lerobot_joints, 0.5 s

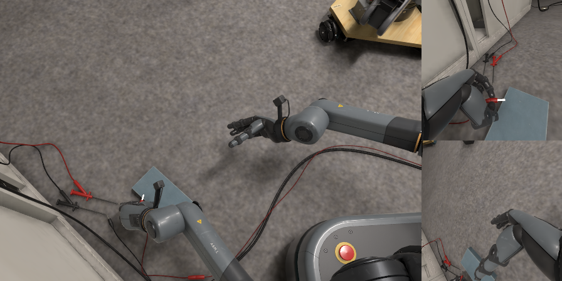R joints 55 -8 -73 38 -104 26 -86, 475 338 169, -22 91 -35, 67 -11 -73, 96, tips 17 -13 122, 29 106 123, 6 107 125, -18 107 121. L joints -19 12 25 85 -4 -45 85, 323 614 45, 41 -9 -91, 8 -99 14, 1, tips 17 -31 108, 25 -54 109, 6 -44 67, -13 -42 61. Torso joints 50. Camera 105 436 1074, 37 -4 -93, -6 -100 2
{"right_j1.pos": 54.9, "right_j2.pos": -7.7, "right_j3.pos": -73.0, "right_j4.pos": 37.6, "right_j5.pos": -104.0, "right_j6.pos": 26.1, "right_j7.pos": -85.8, "right_grip.pos": 100, "right_thumb_x.pos": 16.9, "right_thumb_y.pos": -12.7, "right_thumb_z.pos": 121.9, "right_index_x.pos": 29.1, "right_index_y.pos": 106.0, "right_index_z.pos": 123.5, "right_middle_x.pos": 5.6, "right_middle_y.pos": 107.0, "right_middle_z.pos": 124.6, "right_ring_x.pos": -18.0, "right_ring_y.pos": 106.8, "right_ring_z.pos": 121.1, "left_j1.pos": -19.1, "left_j2.pos": 12.3, "left_j3.pos": 25.1, "left_j4.pos": 85.4, "left_j5.pos": -4.5, "left_j6.pos": -44.8, "left_j7.pos": 84.9, "left_grip.pos": 1, "left_thumb_x.pos": 17.1, "left_thumb_y.pos": -31.5, "left_thumb_z.pos": 107.7, "left_index_x.pos": 24.6, "left_index_y.pos": -54.0, "left_index_z.pos": 109.1, "left_middle_x.pos": 5.6, "left_middle_y.pos": -44.1, "left_middle_z.pos": 67.5, "left_ring_x.pos": -13.4, "left_ring_y.pos": -41.7, "left_ring_z.pos": 60.6, "t1.pos": 49.8}

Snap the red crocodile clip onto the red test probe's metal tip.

{"right_j1.pos": 60.2, "right_j2.pos": -7.3, "right_j3.pos": -82.1, "right_j4.pos": 33.9, "right_j5.pos": -96.9, "right_j6.pos": 32.6, "right_j7.pos": -90.0, "right_grip.pos": 100, "right_thumb_x.pos": 16.8, "right_thumb_y.pos": -12.7, "right_thumb_z.pos": 121.9, "right_index_x.pos": 29.1, "right_index_y.pos": 105.9, "right_index_z.pos": 123.5, "right_middle_x.pos": 5.6, "right_middle_y.pos": 107.0, "right_middle_z.pos": 124.6, "right_ring_x.pos": -18.0, "right_ring_y.pos": 106.8, "right_ring_z.pos": 121.1, "left_j1.pos": -8.8, "left_j2.pos": 13.5, "left_j3.pos": 29.9, "left_j4.pos": 73.7, "left_j5.pos": -14.7, "left_j6.pos": -57.2, "left_j7.pos": 98.7, "left_grip.pos": 0, "left_thumb_x.pos": 17.6, "left_thumb_y.pos": -33.7, "left_thumb_z.pos": 106.7, "left_index_x.pos": 24.6, "left_index_y.pos": -51.5, "left_index_z.pos": 107.6, "left_middle_x.pos": 5.6, "left_middle_y.pos": -44.1, "left_middle_z.pos": 68.5, "left_ring_x.pos": -13.4, "left_ring_y.pos": -41.7, "left_ring_z.pos": 60.2, "t1.pos": 50.2}
